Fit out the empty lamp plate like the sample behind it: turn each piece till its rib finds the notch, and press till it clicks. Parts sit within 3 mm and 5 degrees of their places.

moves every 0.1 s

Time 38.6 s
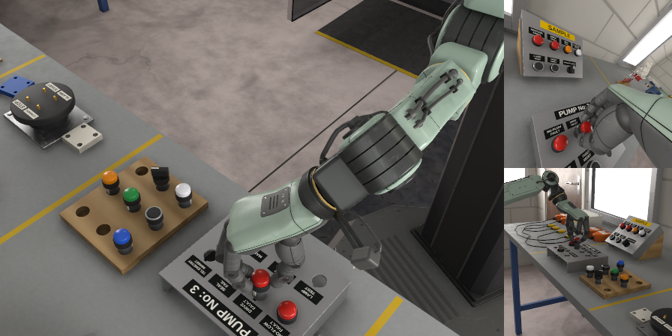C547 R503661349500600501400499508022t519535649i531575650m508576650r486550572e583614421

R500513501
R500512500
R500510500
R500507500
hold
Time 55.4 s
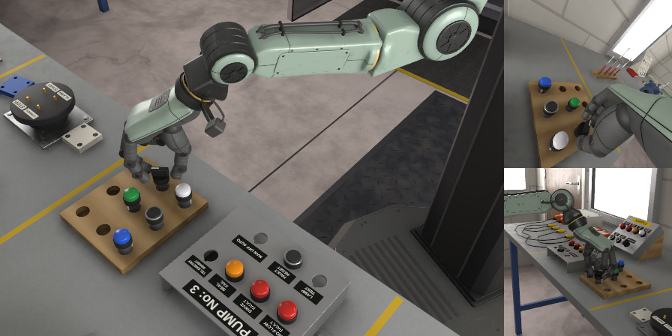C547 R460670407500600501400500504033t520530649i531582650m508582650r486548580e572614437

R500504500
hold
hold
R500500500t500502500i500497500m500497500
Rt500506500i500494500m500494500
hold
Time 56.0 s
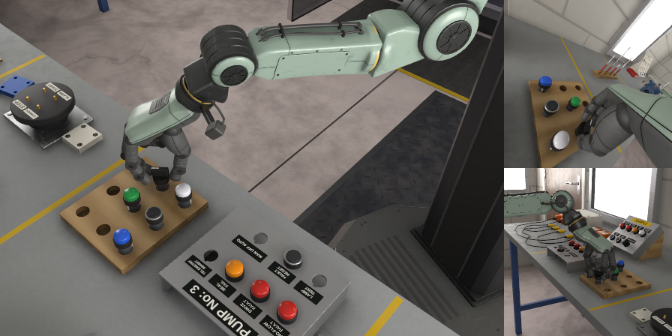C547 R460671407500600501400500504026t520533649i531578650m508578650r486548580e572614437

Rt500505500i500494500m500494500
Rt499500500i500499500m500497500
Rt500504499i500498499m500498499r500500499
Rt500506498i499498499m500498498r500500497
Rt501508498i500496499m500497498r500500496
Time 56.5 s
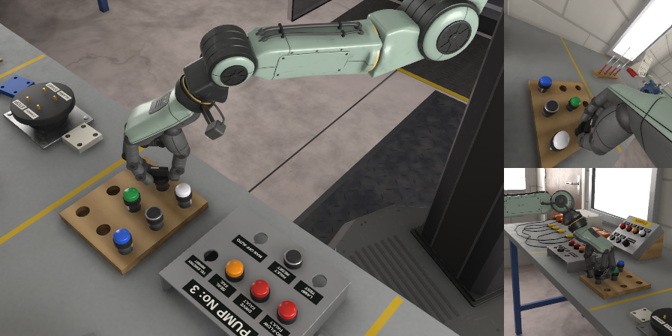C547 R460671407500600501400500504023t520534649i531577650m508576650r486548578e572614437

hold
Rt500506499m500496499r500500497
Ri499496499r500500497
R500498500
R500488500r500501498
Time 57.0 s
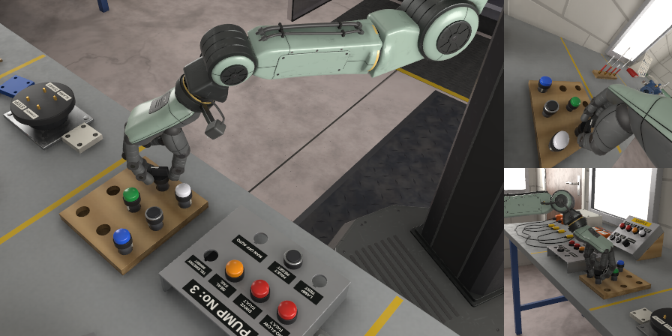C547 R460670408500600501400500504023t520534649i531576650m508576650r487548573e572614437

R502476499500499500500
R509467493500494500500
R518466485500488500500m500497499r500501499
R529476476500482500500
R538488469500477499500
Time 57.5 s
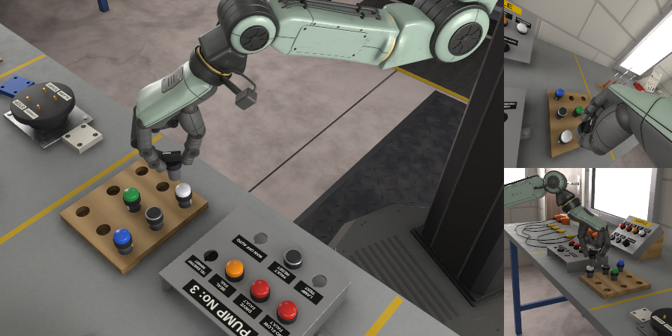C547 R469655400499600501401499483023t519534649i531576650m508576650r486550572e577616438

R543497465500474499500
R544500464500473499500
R544501464500473499500
R543501465499474499500
R541503467499477499500
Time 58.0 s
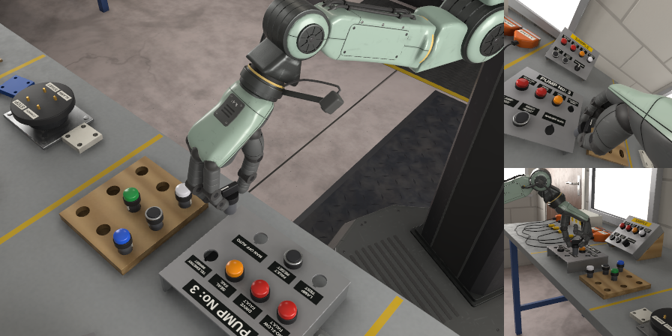C547 R493655381499600501421500439023t519534649i531576650m508576650r486550572e589618440

R536505471499481499500
R525509479499487499500
R514512488499493499500
R507510495
R502505498500499500500
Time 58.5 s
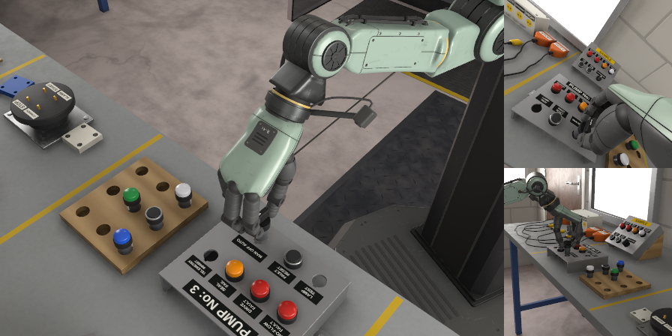C547 R503659374499600501432500426023t519534649i531576650m508576650r486550572e593618442

R500502499500499500500
hold
hold
Rt502507498
hold
R500501501499501500500
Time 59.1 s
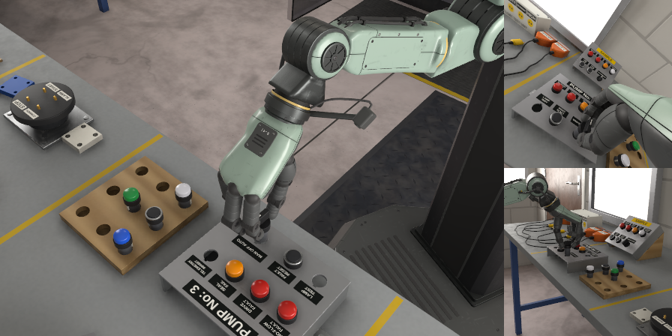C547 R503660373499600501433500426022t520534649i531576650m508576650r486550572e593618442

R500504502
R500509502
R500512501
R500513500
R501512500
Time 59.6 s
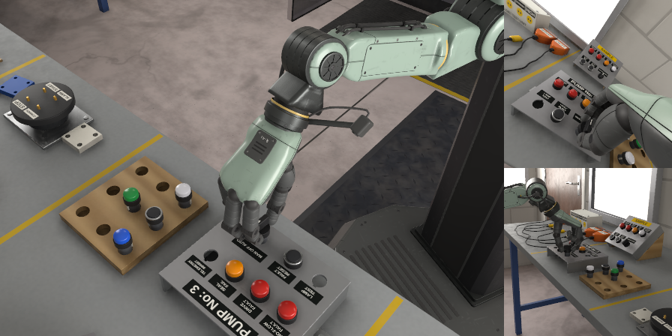C547 R503664374500600500432499426022t521535648i531576650m508576650r486550572e594618442

R501510500t500506499
R500507500
R500503500
hold
hold
Rt500503500i500498500m500499500
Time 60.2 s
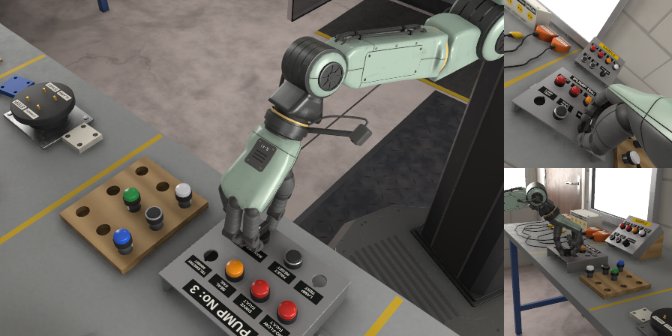C547 R503667374499600500432499426023t520534649i531576650m508576650r486550572e595618443

Rt500500499i500499500m500499500
Rt500499500i500501500m500501500
hold
Rt500499500i500502500m500502500
Rt500499500i500502500
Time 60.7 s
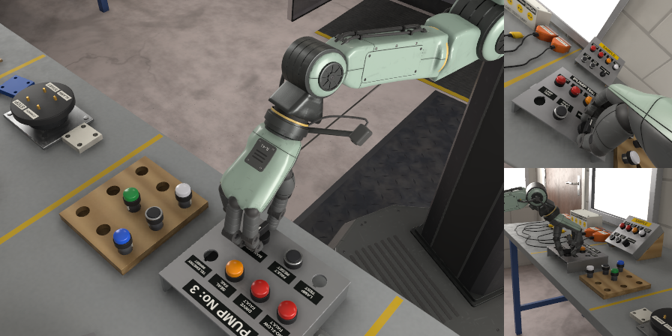C547 R503667374499600500432499426026t520532649i531577650m508577650r486550572e595618443

Rt500496500i500504500m500505500
Rt500497500i500505500m500505500r500499502
Rt500499500i500503500r500499505
Rr500499506
R500496500r500499505
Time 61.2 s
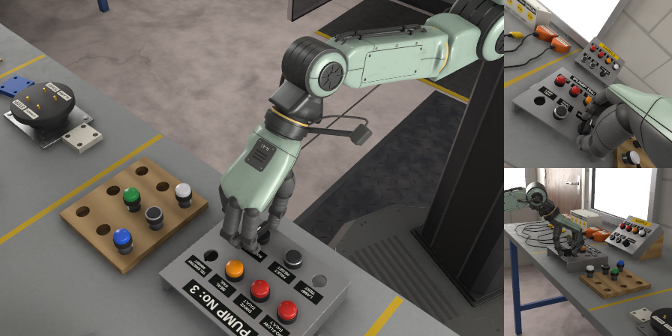C547 R503667374499600500432499426033t520530649i531582650m508582650r487549576e595618443

R500490500500500499500t499500500r500500503
R499484499r500500502
R498482498
R495485495
R490491490
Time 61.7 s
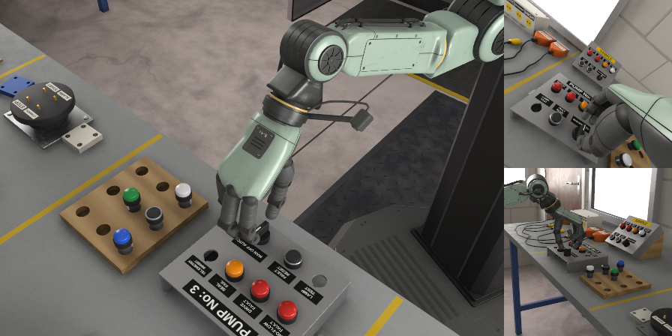C547 R502660373500600500432500426033t519530649i531582650m508583650r487549579e592618441

R488497488
R489502489
R493506493
R497509497
R500511500
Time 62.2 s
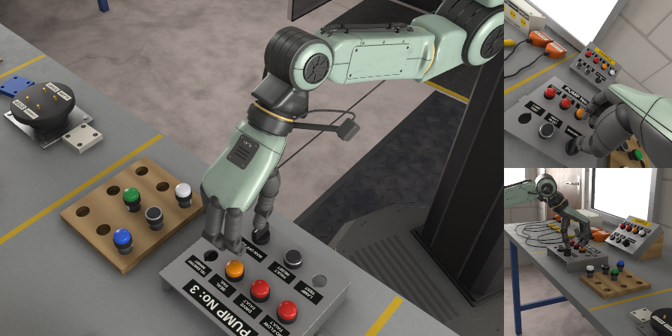C547 R498660368501600500432500426035t519529649i531582650m508583650r487549579e587617438

R500515501
R500517501t500501500
hold
Rt500503500
hold
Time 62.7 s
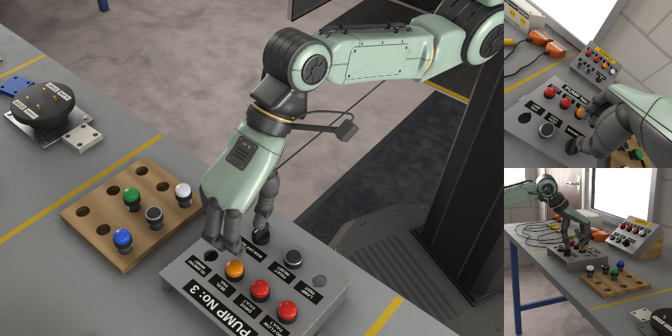C547 R498661368501600500432501426035t520528648i531582650m508583650r486549579e586617437

hold
R500503501499499501500t500504501
R498491503499496502500
R489485511498488502500
R482486522499480501500t500499500
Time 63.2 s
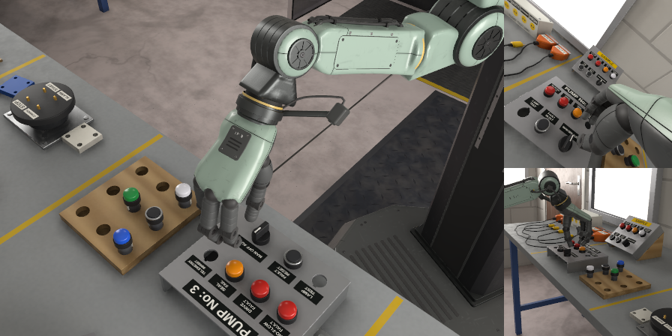C547 R495657371501600500442500418031t520532649i531582650m508583650r486549579e584617437

R477490528499476501500
R475495528499473500500
R474499528500471500500
R473500529501469500500
R473501530501469500500
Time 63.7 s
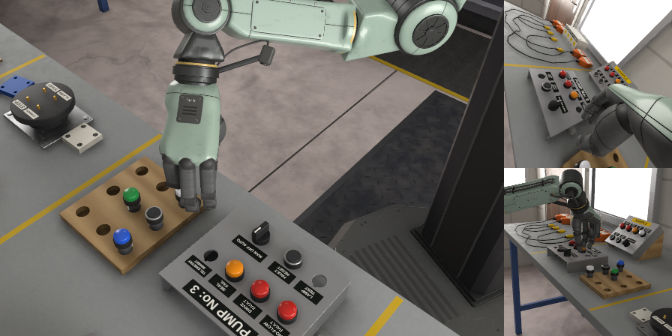C547 R480655387500600500493500400033t519531649i531582650m508583650r486549579e564611437

R474503529500472500500
R476506527500474500500
R482510521501480500500
R488514513501488500500
R495512505501494500500
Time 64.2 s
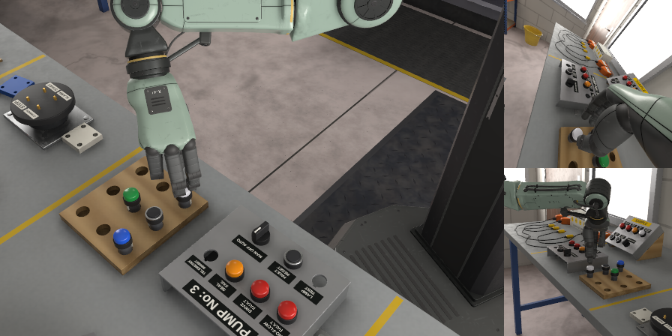C547 R470661398501600499529499404033t519531649i531582650m508583650r486549579e542600438

hold
hold
hold
R500507500
R500513500500500501500
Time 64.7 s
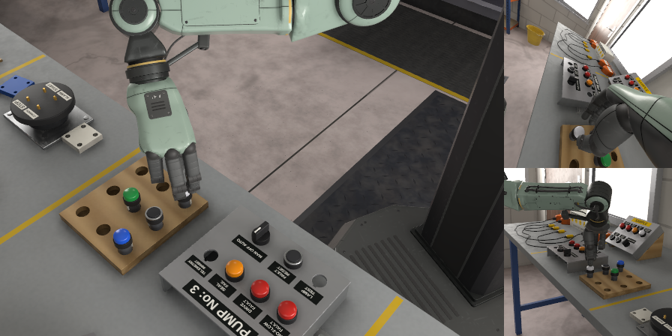C547 R470663398500600500530500405033t519531649i531582650m508583650r487549579e541599438

R500515500
R500514500
R500512500
R500510500
R500507500
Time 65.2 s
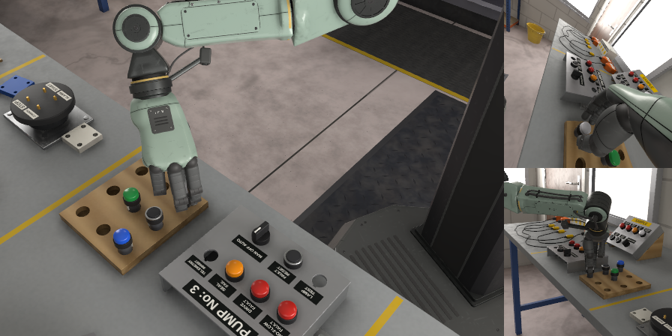C547 R470670398500600500530500405033t519531649i531582650m508583650r486549579e540599437

R500504500
hold
hold
Rt500503500i500497500m500497500
Rt500506500i500494500m500494500
Ri500494500
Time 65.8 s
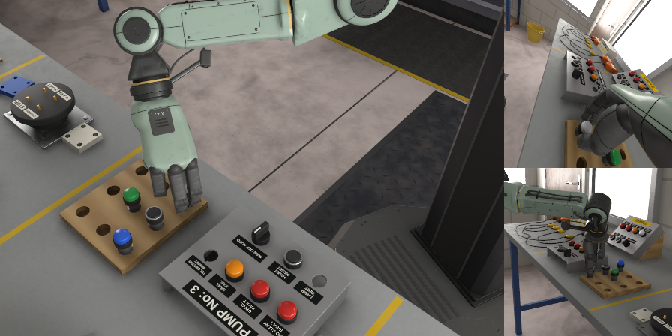C547 R470670398500600500530500405028t520533649i531580650m508580650r486549579e540599437

Rt500505500i500493500m500494500
Rt500501499i500498499m500494499
Rt500502499i499497499m500498499
Rt500507498i499497499m500498499r500500499
Rt501509498m500499499r500500496
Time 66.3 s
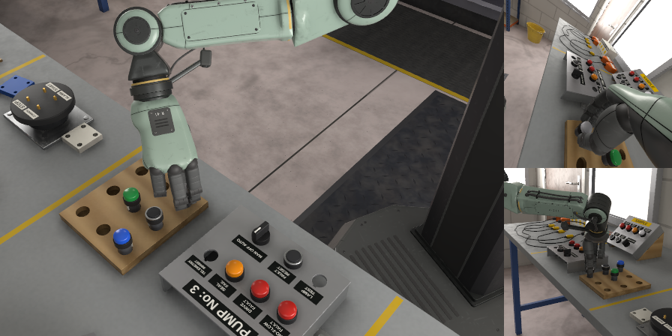C547 R470670398500600500530500405022t519534649i531575650m508575650r486549579e540599437

Rm500498499
Rt500506499i499496499r500500496
Rm500497499r500500497
hold
Rr500501497
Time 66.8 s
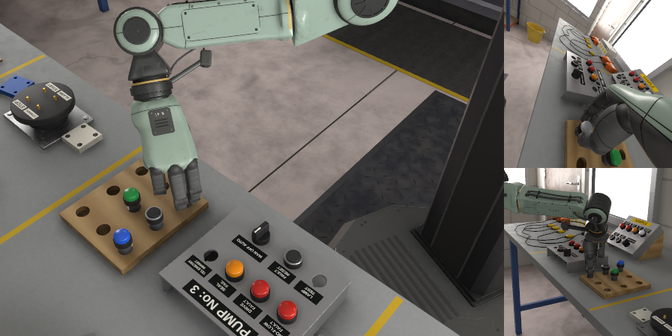C547 R470670398500600500530500405021t519535649i531576650m508576650r487549574e540599437

R500498500
R501486500
R501474500500502500500
R502472496500511500500
R503475492500521500500
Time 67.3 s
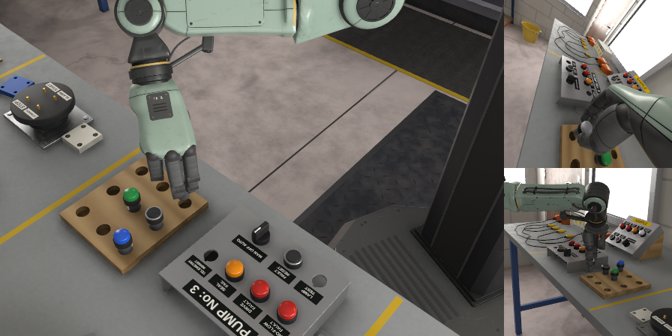C547 R470661397499600500523500403021t519535649i531576650m508576650r486550571e544601438

R506481486500527499500
R508488482500531500500
R509493479500533500500
R508496479499534500500
R508498481499532501500
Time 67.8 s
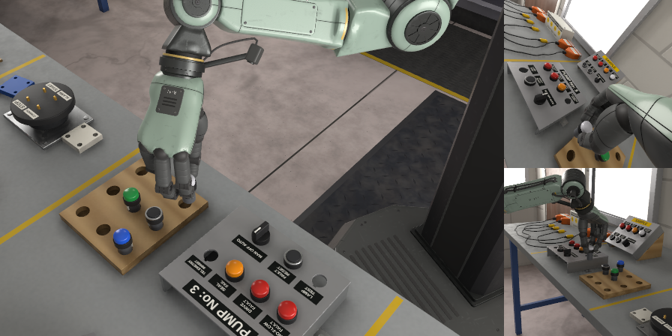C547 R475655388500600500466500406021t519535649i531576650m508576650r486550571e563611437

R508499482499531501500
R507499482500530500500
R507500483500529500500
R506500483500528501500
R507501483500527501500
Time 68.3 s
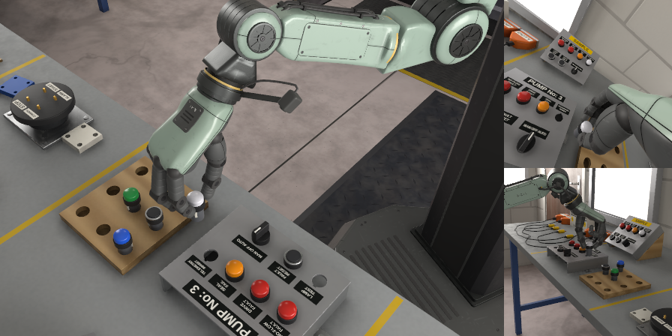C547 R479655379500600500421500439021t519535649i531576650m508576650r486550571e577615435

R507500483500526500500
R507501483500526500500
R507502482499526500500
R507504482500526500500
R507508484500524500500
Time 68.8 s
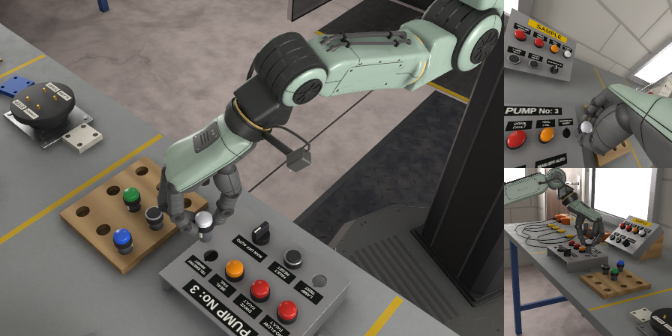C547 R483656369500600500401500485021t519535649i531576650m508576650r486550571e579615430

R505511487500519500500
R503508493500510500500
R501504498500503500500
hold
hold
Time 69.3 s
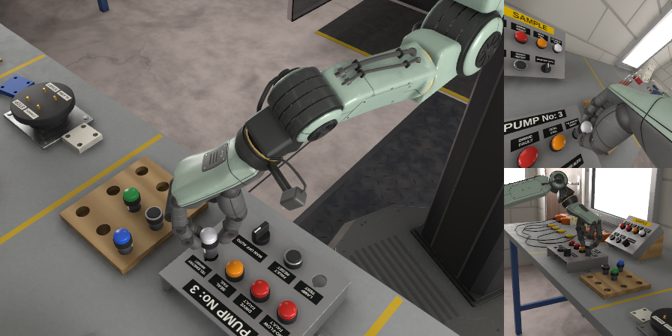C547 R484659366499600500400499503021t519535649i531576650m508576650r486550571e578614426

R500500500
R500503500
R501506500499501500500
R501510500
R500512501
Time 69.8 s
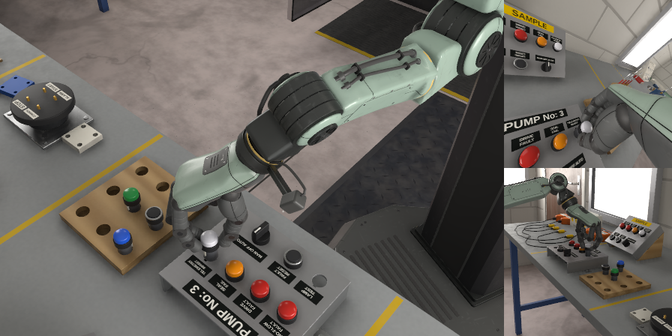C547 R484662366500600499400500504021t519535649i531576650m508576650r486550571e579614427

R500513500
R500512500
R500510500
R500506500
R500503500
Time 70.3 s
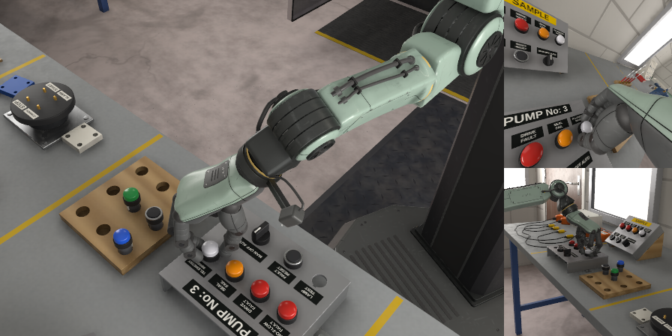C547 R484668366500600499400500504021t519535649i531576650m508576650r486550571e579615427

hold
hold
Rt500503499i500498499m500499499
Rt501500500i500500501m500499500
Rt500499500i500501500m500501500
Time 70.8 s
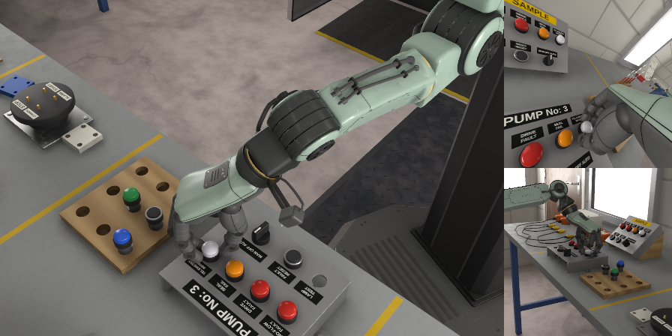C547 R484667366500600499400500504023t519535649i531576651m508576650r486550571e579615427

Ri500501500m500501500
Rt500499500i500501499m500502500
Rt500498500i500502500m500502500
Rt500494500i500506500m500505500
Rt500493500m500505500r500499504
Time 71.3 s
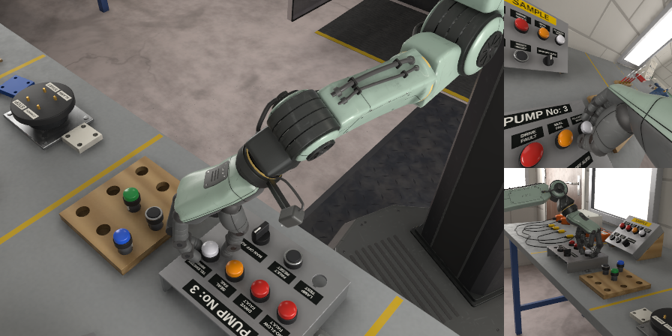C547 R484668366500600499400500504030t519531649i531580650m508580650r486550571e579615427

Rr500499506
Rt500496500i500501500m500501500r500499506
R500497500r500500504
R500491500501500500500r500500503
R498486500t500502500
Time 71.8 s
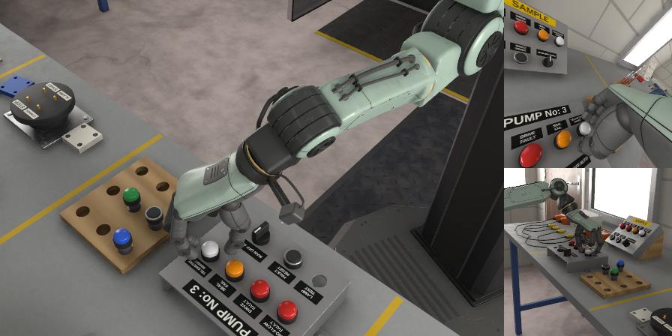C547 R484665366500600500400500504037t519527649i531583650m508582650r487549579e579614427

R496485500t500503500
R491488501
R486493501500500499500
R485499501t500501500
R487502501
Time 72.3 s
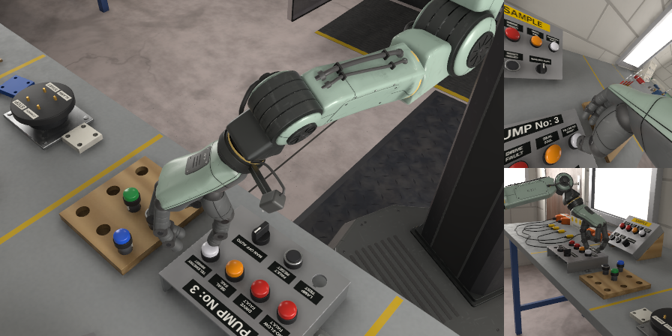C547 R478661366501600500400501503034t519530649i531583650m508582650r487549580e575613425

R490505501
R496509500
R500512500
R501516501t501502500
R501518501
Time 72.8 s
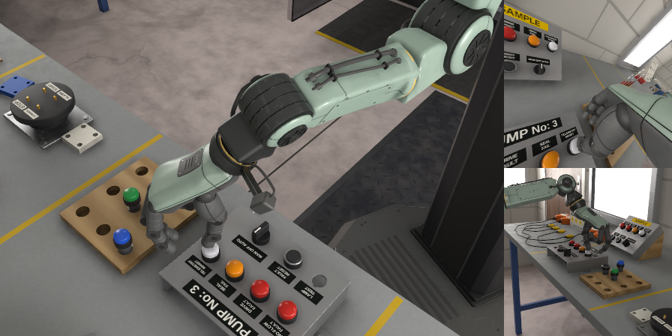C547 R476662366501600499400501503035t518528649i531583650m508582650r487549580e572612424

hold
R501517501t502503500
hold
Rt503504501
R501509501
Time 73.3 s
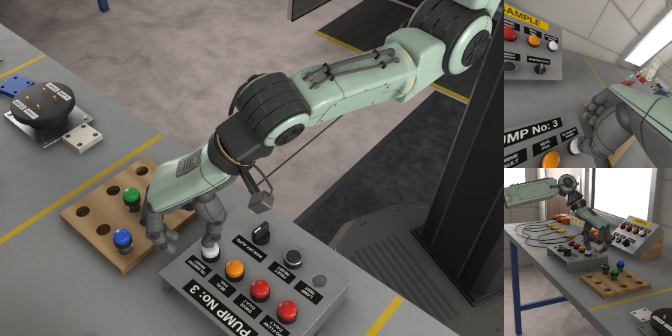C547 R476662366502600499400502503035t518529649i531583650m508582650r487549580e572612423

R501496502502498502500t504504501
R496487506501491503500t503504500
R489482513500482502500t501501500
R486484520500476501500t499499500
R484489522499475501500t498498500
